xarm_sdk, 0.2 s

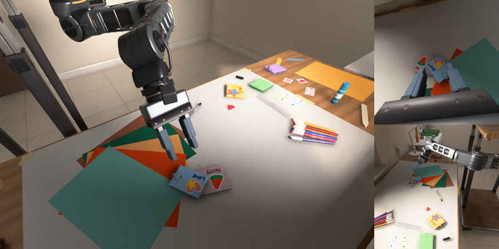R 343 -771 140, 2 -55 -83, -100 -2 -2, 46. Camera 216 -990 468, 38 60 -71, 83 -56 -2
arm.set_servo_cartesian([342.7, -770.9, 140.4, -178.7, -33.7, -89.7])
arm.set_gripper_position(420)

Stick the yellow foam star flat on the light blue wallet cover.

finish()
